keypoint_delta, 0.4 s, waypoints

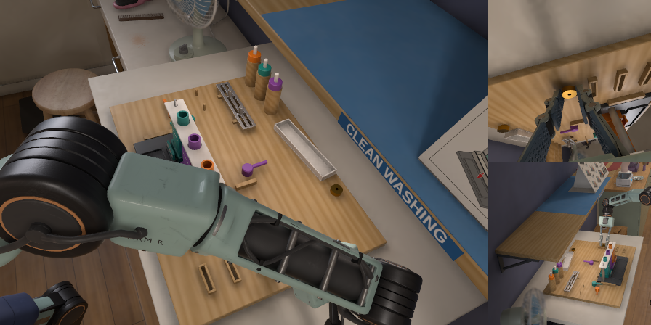R 123 626 281, -24 82 52, -91 -1 -42, 25. Base. Camera 671, 6 78 62, 100 -8 0

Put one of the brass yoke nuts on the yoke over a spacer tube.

R488478499479499494498499495 B500500500
